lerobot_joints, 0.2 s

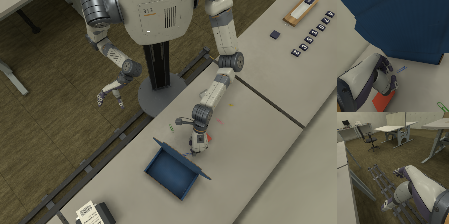R joints -30 16 -23 140 124 106 -41, 291 -318 115, 64 -27 -72, -39 -92 0, 96, tips 15 -12 123, 21 106 124, 4 106 125, -13 107 122, -28 104 102. L joints 34 16 -50 88 17 -65 46, 589 16 48, -1 -18 -98, -99 13 -1, 5, tips 18 -32 106, 18 -62 108, 6 -43 74, -10 -40 66, -21 -39 59. Torso joints 769. Base. Camera 712 -118 1013, -33 7 -94, 26 96 -2
{"right_j1.pos": -30.3, "right_j2.pos": 16.1, "right_j3.pos": -23.0, "right_j4.pos": 139.9, "right_j5.pos": 124.1, "right_j6.pos": 105.7, "right_j7.pos": -40.7, "right_grip.pos": 100, "right_thumb_x.pos": 14.9, "right_thumb_y.pos": -12.0, "right_thumb_z.pos": 123.1, "right_index_x.pos": 21.1, "right_index_y.pos": 105.6, "right_index_z.pos": 124.2, "right_middle_x.pos": 3.9, "right_middle_y.pos": 106.3, "right_middle_z.pos": 125.3, "right_ring_x.pos": -12.5, "right_ring_y.pos": 106.7, "right_ring_z.pos": 121.6, "right_little_x.pos": -28.1, "right_little_y.pos": 104.4, "right_little_z.pos": 102.2, "left_j1.pos": 33.9, "left_j2.pos": 16.2, "left_j3.pos": -50.1, "left_j4.pos": 88.2, "left_j5.pos": 17.1, "left_j6.pos": -64.5, "left_j7.pos": 46.3, "left_grip.pos": 5, "left_thumb_x.pos": 17.7, "left_thumb_y.pos": -32.4, "left_thumb_z.pos": 106.4, "left_index_x.pos": 18.1, "left_index_y.pos": -61.6, "left_index_z.pos": 108.2, "left_middle_x.pos": 6.3, "left_middle_y.pos": -43.3, "left_middle_z.pos": 73.8, "left_ring_x.pos": -9.7, "left_ring_y.pos": -40.1, "left_ring_z.pos": 65.8, "left_little_x.pos": -21.4, "left_little_y.pos": -39.0, "left_little_z.pos": 59.5, "t1.pos": 769.2, "forward.pos": 0.0, "left.pos": 0.0, "turn_left.pos": 0.0}

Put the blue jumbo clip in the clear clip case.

{"right_j1.pos": -30.4, "right_j2.pos": 16.1, "right_j3.pos": -23.1, "right_j4.pos": 140.0, "right_j5.pos": 124.0, "right_j6.pos": 105.7, "right_j7.pos": -40.7, "right_grip.pos": 100, "right_thumb_x.pos": 14.9, "right_thumb_y.pos": -12.0, "right_thumb_z.pos": 123.1, "right_index_x.pos": 21.1, "right_index_y.pos": 105.6, "right_index_z.pos": 124.3, "right_middle_x.pos": 3.9, "right_middle_y.pos": 106.3, "right_middle_z.pos": 125.3, "right_ring_x.pos": -12.6, "right_ring_y.pos": 106.7, "right_ring_z.pos": 121.6, "right_little_x.pos": -28.1, "right_little_y.pos": 104.4, "right_little_z.pos": 102.2, "left_j1.pos": 35.0, "left_j2.pos": 13.2, "left_j3.pos": -49.9, "left_j4.pos": 84.8, "left_j5.pos": 13.8, "left_j6.pos": -64.9, "left_j7.pos": 48.8, "left_grip.pos": 5, "left_thumb_x.pos": 17.7, "left_thumb_y.pos": -31.8, "left_thumb_z.pos": 105.6, "left_index_x.pos": 18.2, "left_index_y.pos": -62.0, "left_index_z.pos": 108.1, "left_middle_x.pos": 6.3, "left_middle_y.pos": -43.3, "left_middle_z.pos": 74.0, "left_ring_x.pos": -9.8, "left_ring_y.pos": -40.4, "left_ring_z.pos": 65.2, "left_little_x.pos": -21.2, "left_little_y.pos": -39.1, "left_little_z.pos": 59.5, "t1.pos": 769.2, "forward.pos": 0.1, "left.pos": -0.1, "turn_left.pos": 0.0}
